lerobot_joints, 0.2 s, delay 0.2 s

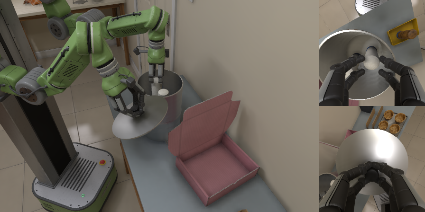R joints -3 0 73 65 121 147 -122, 592 -168 365, 42 3 -91, -37 -91 -20, 0, tips 20 -5 144, 18 6 145, -18 5 145, -18 -6 145. L joints -8 4 88 18 56 -143 -14, 556 134 272, 0 0 -100, -22 98 0, 32, tips 18 24 147, 18 -24 146, -18 -24 147, -18 25 147. Torso joints 793. Base. Camera 832 -648 881, -24 69 -68, 95 32 -1
{"right_j1.pos": -3.3, "right_j2.pos": -0.5, "right_j3.pos": 72.8, "right_j4.pos": 65.1, "right_j5.pos": 120.7, "right_j6.pos": 146.9, "right_j7.pos": -121.6, "right_grip.pos": 0, "right_thumb_x.pos": 19.8, "right_thumb_y.pos": -5.5, "right_thumb_z.pos": 144.2, "right_index_x.pos": 18.4, "right_index_y.pos": 5.7, "right_index_z.pos": 144.7, "right_middle_x.pos": -18.4, "right_middle_y.pos": 5.5, "right_middle_z.pos": 144.7, "right_ring_x.pos": -18.4, "right_ring_y.pos": -5.7, "right_ring_z.pos": 144.8, "left_j1.pos": -7.7, "left_j2.pos": 4.0, "left_j3.pos": 88.2, "left_j4.pos": 18.1, "left_j5.pos": 55.7, "left_j6.pos": -142.6, "left_j7.pos": -13.9, "left_grip.pos": 26, "left_thumb_x.pos": 18.4, "left_thumb_y.pos": 24.2, "left_thumb_z.pos": 146.7, "left_index_x.pos": 18.4, "left_index_y.pos": -24.1, "left_index_z.pos": 146.3, "left_middle_x.pos": -18.4, "left_middle_y.pos": -24.3, "left_middle_z.pos": 146.8, "left_ring_x.pos": -18.4, "left_ring_y.pos": 24.7, "left_ring_z.pos": 146.8, "t1.pos": 792.8, "forward.pos": 0.0, "left.pos": 0.0, "turn_left.pos": 0.0}

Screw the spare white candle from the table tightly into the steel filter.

{"right_j1.pos": -3.3, "right_j2.pos": -0.6, "right_j3.pos": 72.6, "right_j4.pos": 65.4, "right_j5.pos": 120.9, "right_j6.pos": 146.7, "right_j7.pos": -121.4, "right_grip.pos": 0, "right_thumb_x.pos": 18.7, "right_thumb_y.pos": 16.0, "right_thumb_z.pos": 131.4, "right_index_x.pos": 18.4, "right_index_y.pos": -27.2, "right_index_z.pos": 121.7, "right_middle_x.pos": -18.4, "right_middle_y.pos": -28.0, "right_middle_z.pos": 122.3, "right_ring_x.pos": -18.4, "right_ring_y.pos": 29.2, "right_ring_z.pos": 120.9, "left_j1.pos": -7.6, "left_j2.pos": 3.6, "left_j3.pos": 88.7, "left_j4.pos": 17.5, "left_j5.pos": 55.2, "left_j6.pos": -141.6, "left_j7.pos": 36.7, "left_grip.pos": 26, "left_thumb_x.pos": 18.4, "left_thumb_y.pos": 24.2, "left_thumb_z.pos": 146.3, "left_index_x.pos": 18.4, "left_index_y.pos": -24.0, "left_index_z.pos": 146.3, "left_middle_x.pos": -18.4, "left_middle_y.pos": -24.2, "left_middle_z.pos": 146.9, "left_ring_x.pos": -18.4, "left_ring_y.pos": 24.3, "left_ring_z.pos": 146.4, "t1.pos": 794.3, "forward.pos": 0.0, "left.pos": 0.0, "turn_left.pos": 0.0}
